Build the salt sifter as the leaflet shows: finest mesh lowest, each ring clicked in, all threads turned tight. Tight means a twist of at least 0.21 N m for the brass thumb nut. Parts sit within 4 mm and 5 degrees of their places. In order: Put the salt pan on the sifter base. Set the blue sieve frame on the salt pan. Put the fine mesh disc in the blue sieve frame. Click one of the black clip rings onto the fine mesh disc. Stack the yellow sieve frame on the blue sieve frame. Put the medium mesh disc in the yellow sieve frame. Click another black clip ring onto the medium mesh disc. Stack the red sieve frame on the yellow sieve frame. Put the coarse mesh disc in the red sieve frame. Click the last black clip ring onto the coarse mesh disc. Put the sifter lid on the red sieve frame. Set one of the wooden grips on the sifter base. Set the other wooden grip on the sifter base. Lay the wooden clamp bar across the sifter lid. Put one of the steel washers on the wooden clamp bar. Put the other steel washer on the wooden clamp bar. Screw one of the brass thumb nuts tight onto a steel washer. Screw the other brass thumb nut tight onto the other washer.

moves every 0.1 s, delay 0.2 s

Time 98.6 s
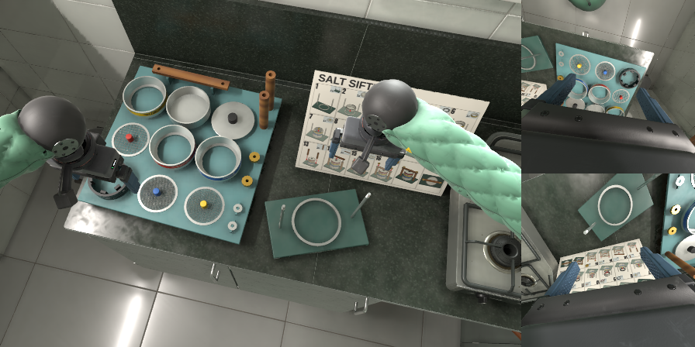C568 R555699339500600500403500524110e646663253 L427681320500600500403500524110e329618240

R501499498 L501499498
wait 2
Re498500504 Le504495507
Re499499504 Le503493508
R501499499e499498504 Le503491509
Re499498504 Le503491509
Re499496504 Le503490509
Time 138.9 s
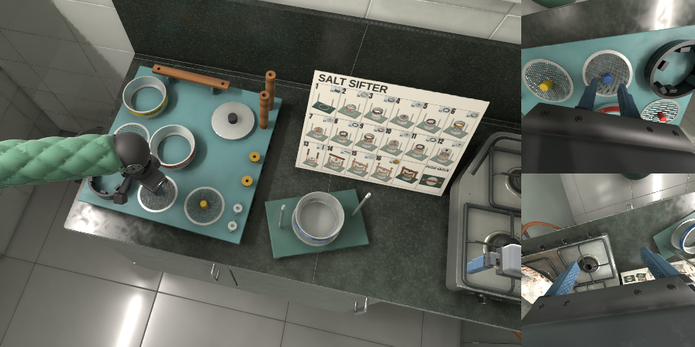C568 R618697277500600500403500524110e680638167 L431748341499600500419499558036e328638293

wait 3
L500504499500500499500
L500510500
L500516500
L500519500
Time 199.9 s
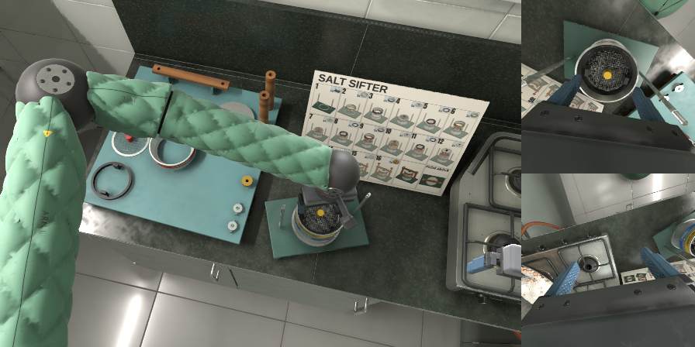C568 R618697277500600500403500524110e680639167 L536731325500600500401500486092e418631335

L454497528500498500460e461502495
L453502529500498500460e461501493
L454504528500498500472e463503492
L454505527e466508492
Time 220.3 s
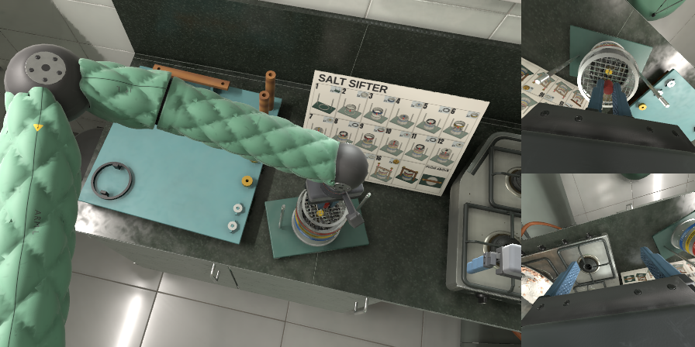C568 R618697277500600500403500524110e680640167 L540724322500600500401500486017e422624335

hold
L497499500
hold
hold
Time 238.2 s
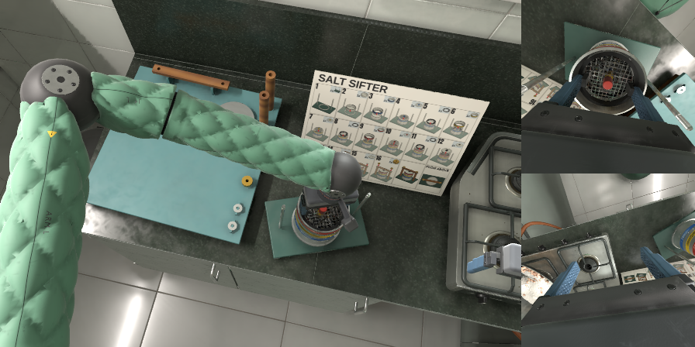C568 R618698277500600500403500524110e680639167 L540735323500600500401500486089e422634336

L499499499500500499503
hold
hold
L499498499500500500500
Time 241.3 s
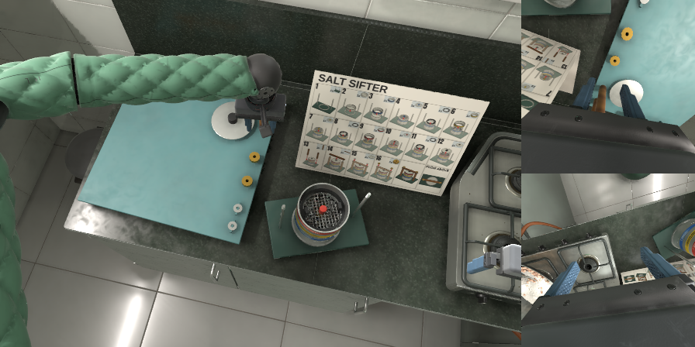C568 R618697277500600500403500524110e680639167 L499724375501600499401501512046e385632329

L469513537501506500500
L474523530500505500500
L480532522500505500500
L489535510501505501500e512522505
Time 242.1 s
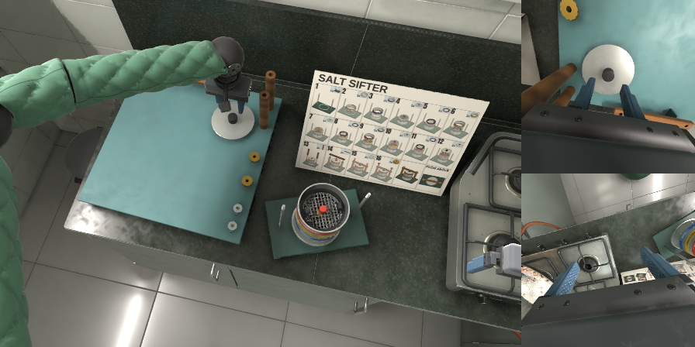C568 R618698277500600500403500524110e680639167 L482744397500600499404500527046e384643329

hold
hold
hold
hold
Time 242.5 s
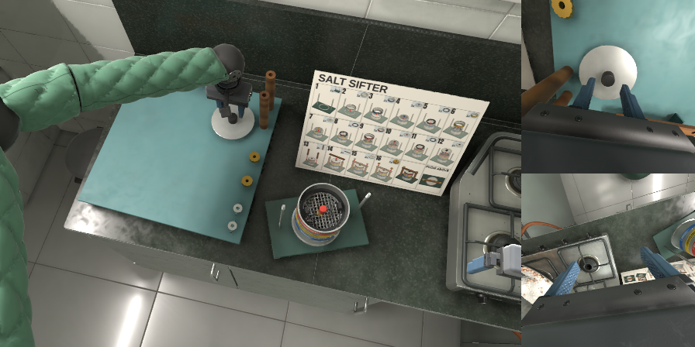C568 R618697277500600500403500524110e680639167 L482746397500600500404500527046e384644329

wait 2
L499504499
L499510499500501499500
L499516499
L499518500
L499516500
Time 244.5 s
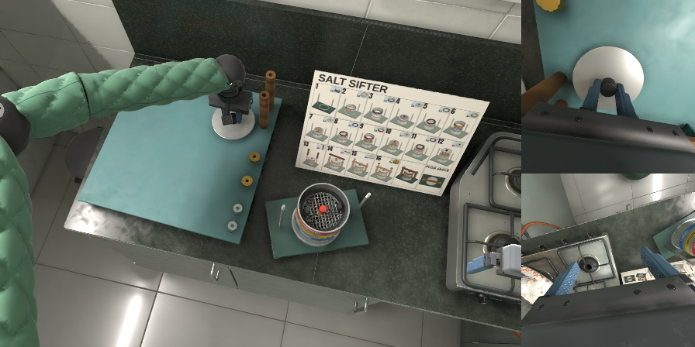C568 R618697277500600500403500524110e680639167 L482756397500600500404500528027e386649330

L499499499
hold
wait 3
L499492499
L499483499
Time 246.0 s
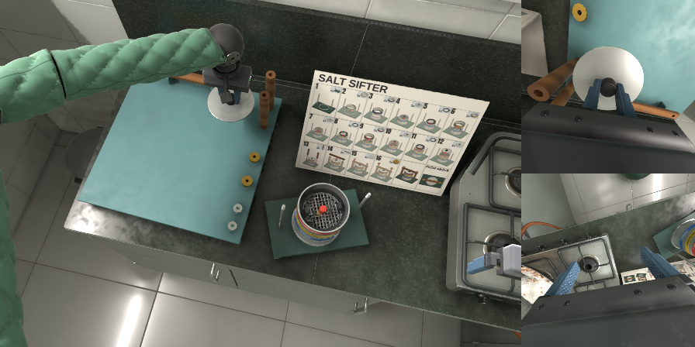C568 R618697277500600500403500524110e680639167 L482724397500600500402500520027e380632327

L507460489499497500500e507482500
L513471481500496500500
L522487470500496500500
L528498463500496500500
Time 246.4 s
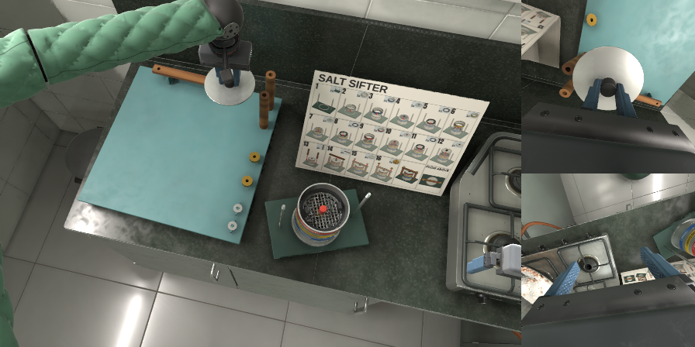C568 R618697277500600500403500524110e680639167 L484705394500600500401500514027e379623326

L530506459500496500500e518502507
L530509459500496499500e519502507
L530510459500495499500e522503508
L530510458500495500500e526504509
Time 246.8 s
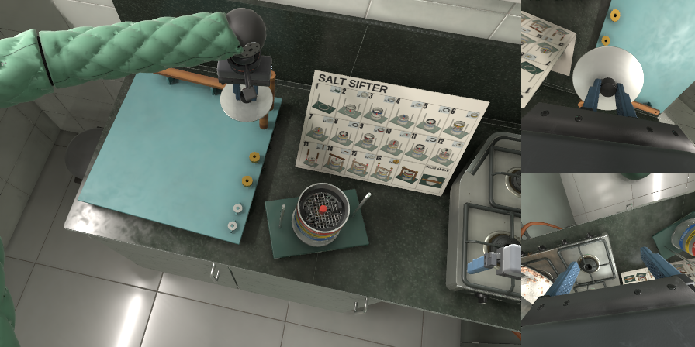C568 R618697277500600500403500524110e680639167 L497705378500600500400500508027e384621327

L530509459499496500500e527505509
L530510459499496499500e528507509
L531510458500495499500e530506509
L530509458500496500500e531504508
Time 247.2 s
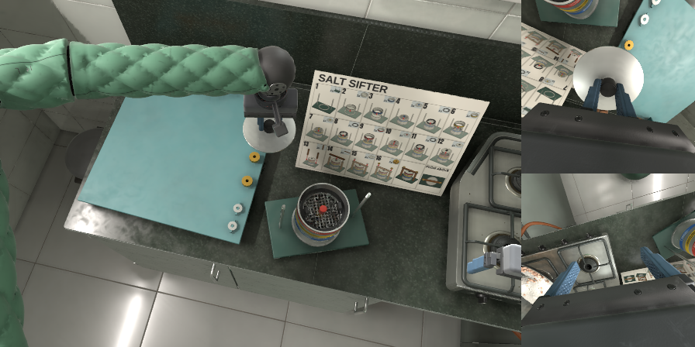C568 R618698277500600500403500524110e680639167 L511710360500600500400500501027e393622330

L530510458500496500500e534506508
L530510458500495500500e536509508
L531509459500495499500e536506507
L529509460500496499500
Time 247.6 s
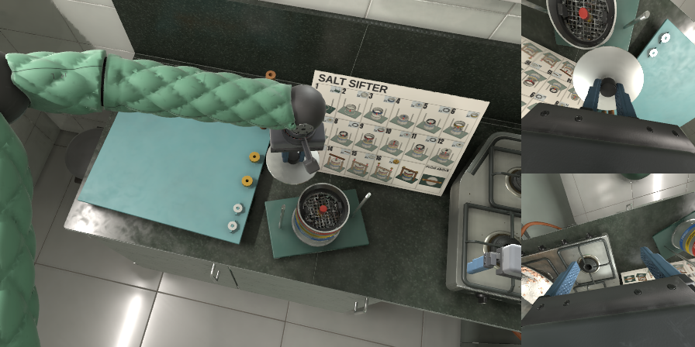C568 R618698277500600500403500524110e680639167 L524715343500600500400500494027e405622333

L525508465500497500500
L520506472500497500500
L513503481
L507501488
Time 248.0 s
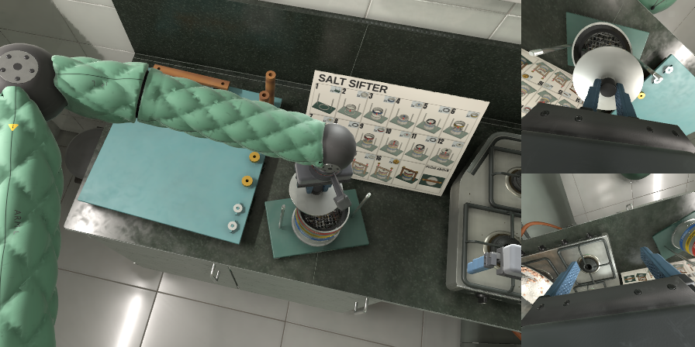C568 R618697277500600500403500524110e680639167 L536720327500600501401500488027e418624335

L502500494
hold
hold
L499498499
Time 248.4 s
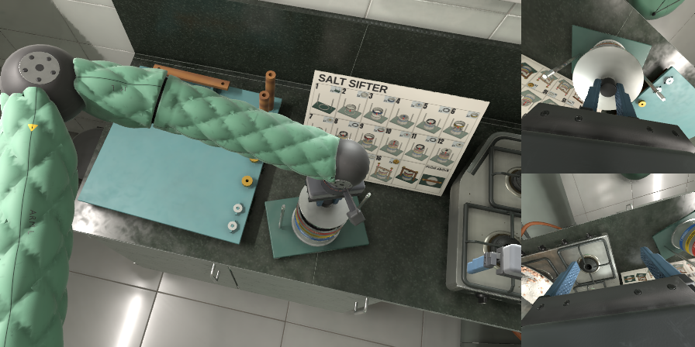C568 R618697277500600500403500524110e680639168 L540721323500600500401500487027e420625335

hold
hold
hold
hold
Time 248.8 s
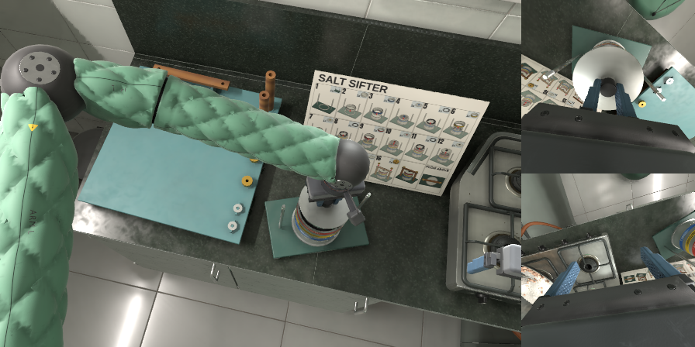C568 R618697277500600500403500524110e680639167 L540721323500600500401500487027e420625335

L498504499
L498510499500499499500
L498516499e506512502
L498518499e507513502
L498515499e506513502
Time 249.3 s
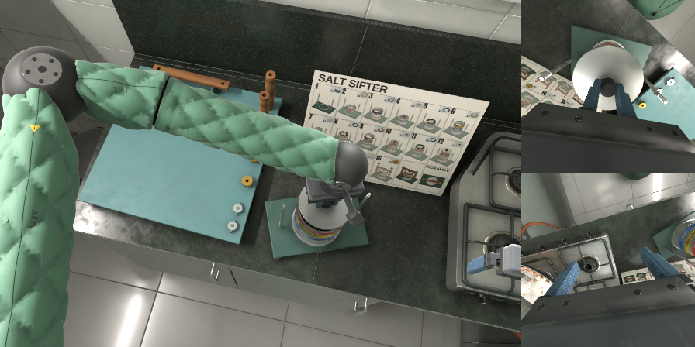C568 R618697277500600500403500524110e680639167 L540724323501600500401501486027e420627335

L498510499e507509501
Le505507501
L499500499
hold
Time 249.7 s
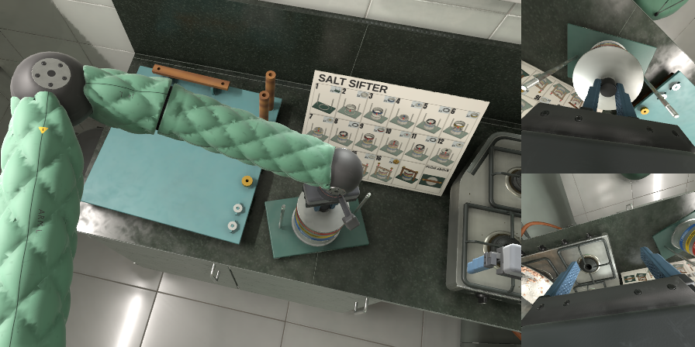C568 R618698277500600500403500524110e680639167 L539730323501600500401501486027e421630336

hold
L499498499
hold
hold
hold
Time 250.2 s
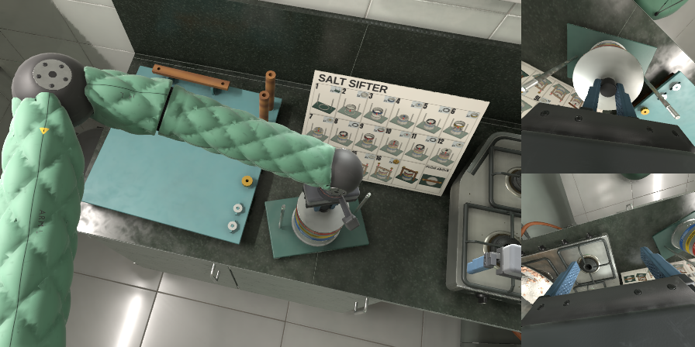C568 R618698277500600500403500524110e680638167 L539730323501600500401501486027e421630336

L499499499500500500513
hold
hold
hold
hold
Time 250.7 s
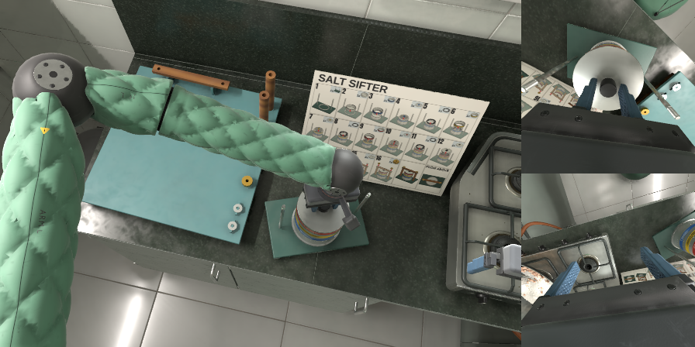C568 R618697277500600500403500524110e680638167 L540731323501600500401501486040e421630336

hold
L498492499
L498485501
L495478507500501500500
L490475515500503500506
L484477528500505500500e484492498
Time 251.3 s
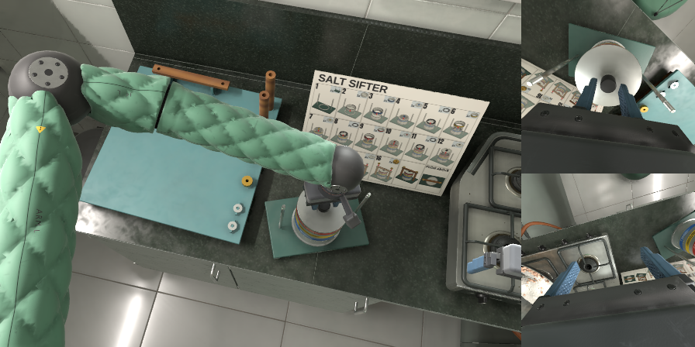C568 R618698277500600500403500524110e680638167 L539725324501600500401501487040e419628335

L478481540500506500500e481496498
L475487545500507500500e482501498
L475491546500508500500e483503498
L476493546500508500500e485504498
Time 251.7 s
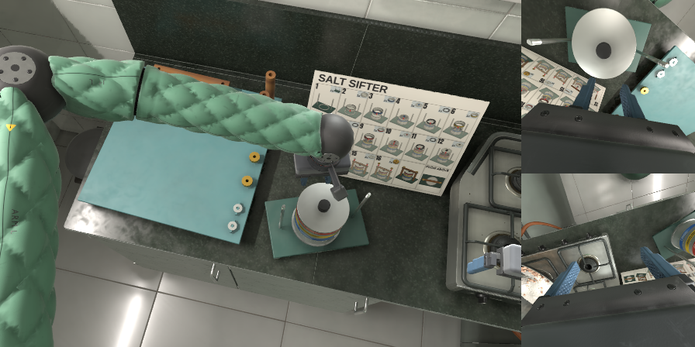C568 R618697277500600500403500524110e680638168 L531717340501600500400501495046e409624334

L476493545500508500500e490506499
L475494546500508500500e491506499
L475494545500507500500
L475494545501507500500
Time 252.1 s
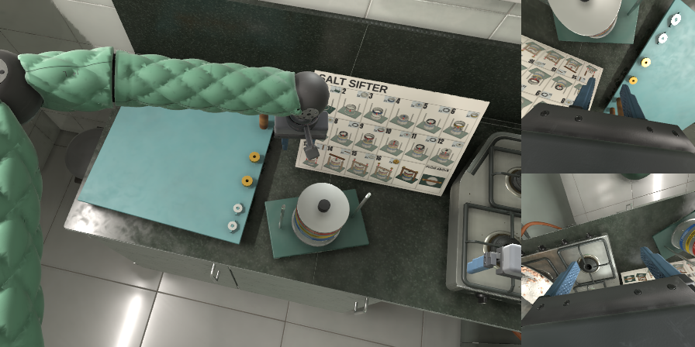C568 R618698277500600500403500524110e680638167 L521715360501600499400501508046e401625333

L476495546501508500500
L475497547501508500500e503508502
L476500544500507501500e505508502
L481504536500506500500e508511503
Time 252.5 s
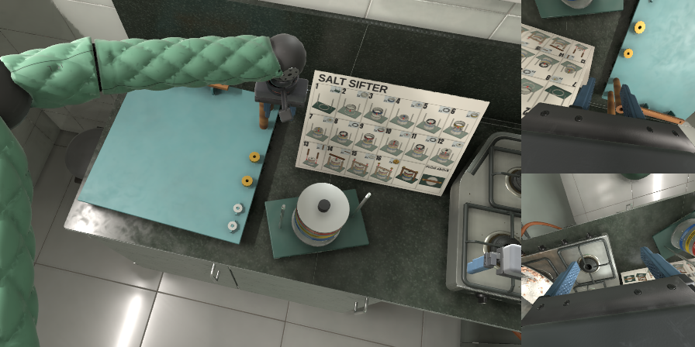C568 R618697277500600500403500524110e680638167 L511714381501600499402501519046e397627332

L485509527501505500500
L490511516
L496508505501501500500
L498504501
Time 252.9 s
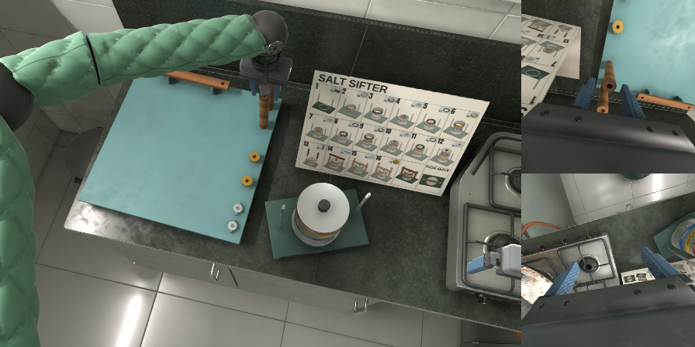C568 R618698277500600500403500524110e680638167 L504718393500600499403500526046e397630332

hold
hold
hold
hold
hold
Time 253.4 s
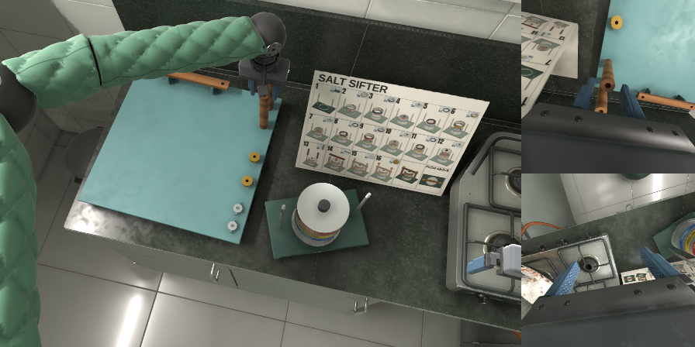C568 R618697277500600500403500524110e680638167 L504719394500600500404500526046e397631332

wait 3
L499504498
L499510498500501500500
L499516499
L499518499
L499516499
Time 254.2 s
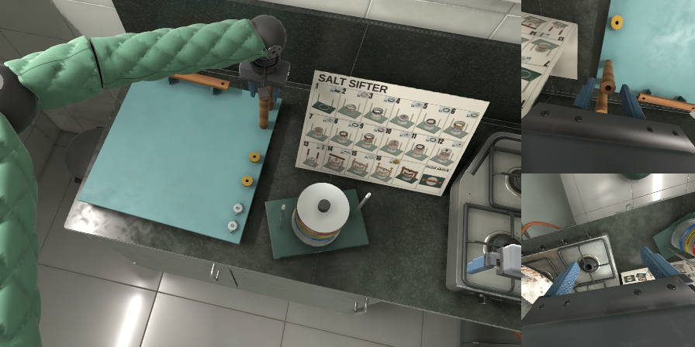C568 R618697277500600500403500524110e680638167 L504722394500600500404500527046e398634333

L499510499e512506503
Le509504502
hold
hold
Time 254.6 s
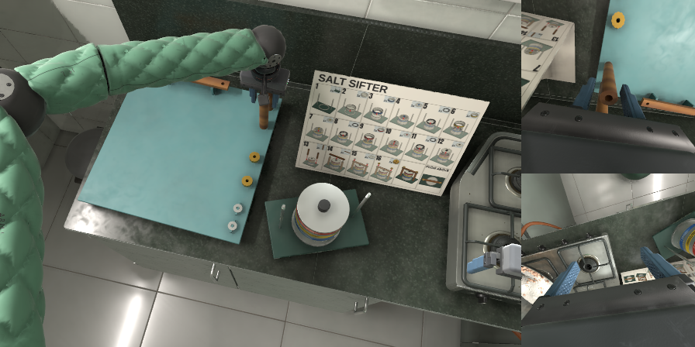C568 R618698277500600500403500524110e680638167 L505729394500600500404500527046e398636333

L498500499500500500460
L498499500500500500460
L499499499500500500460
L499499499500500500471
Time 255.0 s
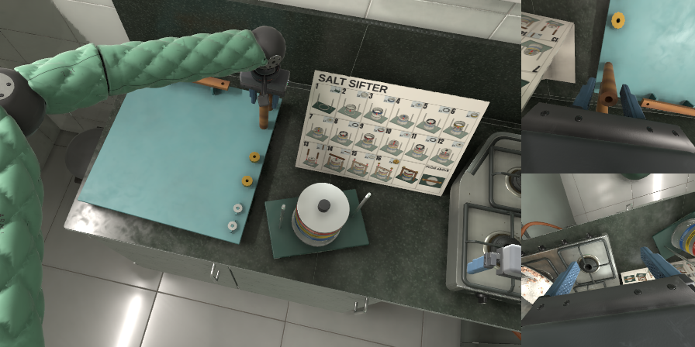C568 R618697277500600500403500524110e680638167 L504729394500600500404500527040e398636333

hold
hold
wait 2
L499491499
L499481499
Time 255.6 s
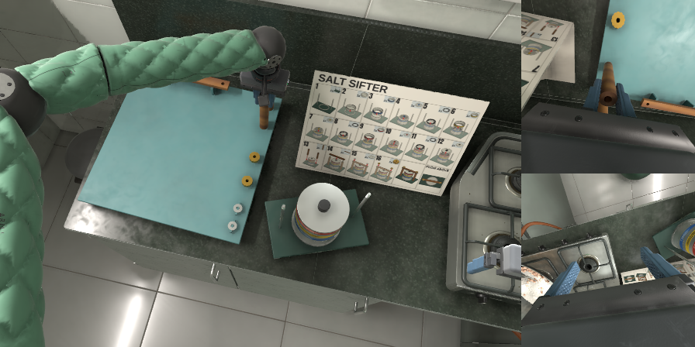C568 R618697277500600500403500524110e680638167 L504729394500600500404500527025e398636333

L499468499e505487500
L501458497
L509456488
L518459478
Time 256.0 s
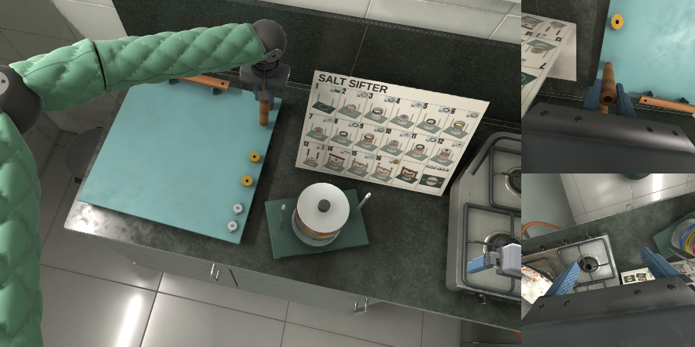C568 R618698277500600500403500524110e680638167 L505719394500600500404500527025e397630332

L527466470e521485503
L532471466500501500500e524485503
L535476463e525489503
L536479461e529493504
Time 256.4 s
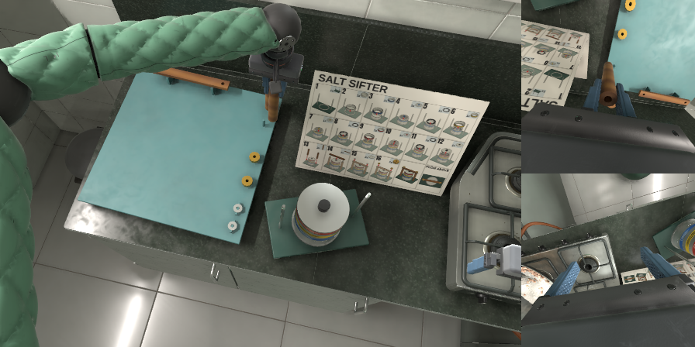C568 R618697277500600500403500524110e680638167 L514703384500600500404500527025e401621332

L535481461e531493504
L535483460e532492503
L536484460e534494503
L536485460e535494502
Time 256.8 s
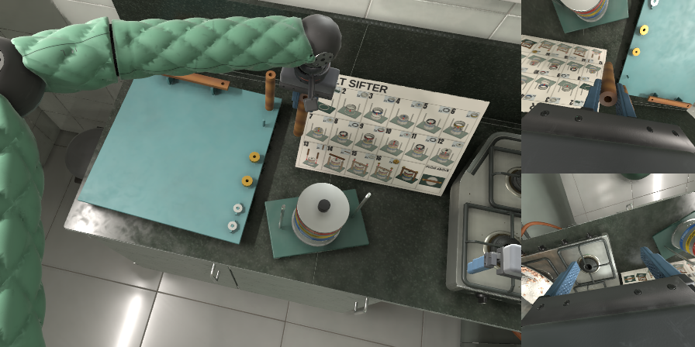C568 R618697277500600500403500524110e680638167 L530695367500600500404500528025e411615333

L537484459500501500500e537493501
L536485460e539496501
L537485459e540496500
L536485461e539494498
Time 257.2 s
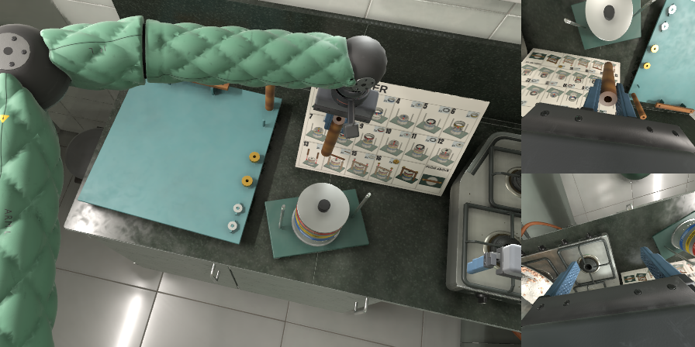C568 R618698277500600500403500524110e680638167 L546689350499600500404499529025e424611333

L531486465e536497498
L525488471500501499500e531499498
L516492480e524499498
L509495488
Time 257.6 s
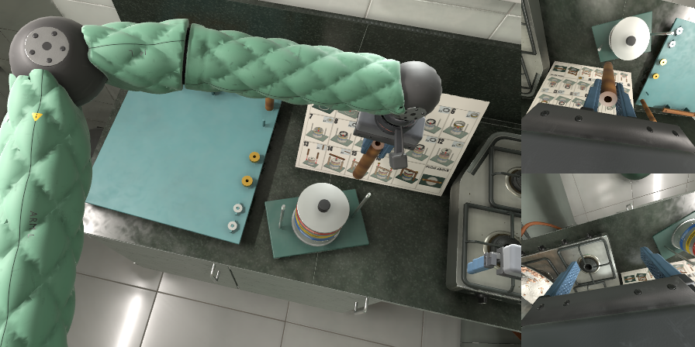C568 R618697277500600500403500524110e680638168 L562683334499600500404499529025e437607331

hold
L500498498
hold
hold
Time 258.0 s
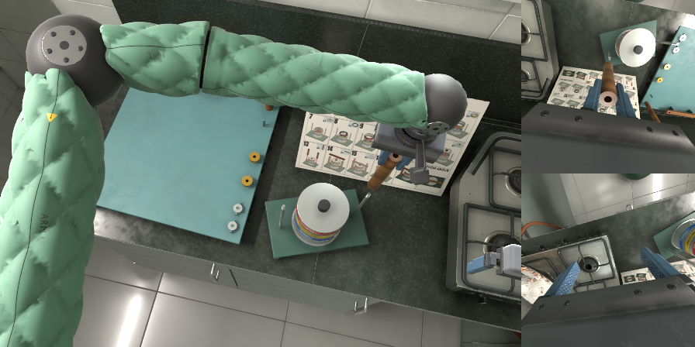C568 R618697277500600500403500524110e680638168 L566682330500600500405500530025e440606331

hold
hold
L498498499
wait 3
L497502495
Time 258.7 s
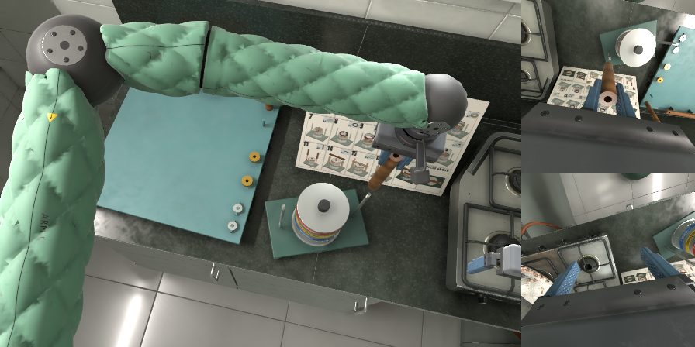C568 R618697277500600500403500524110e680638168 L566682330500600500405500530025e440606331

L495507490499499500500
L495511490
L495513492
L497514495
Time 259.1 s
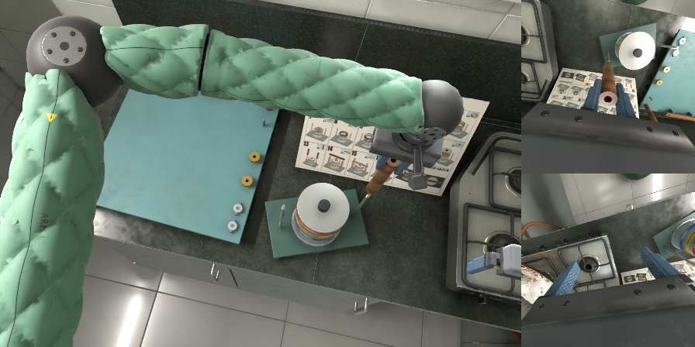C568 R618697277500600500403500524110e680638168 L565685327500600499404500529025e439607331

L498513498
L498512499
L498509499
L498504499
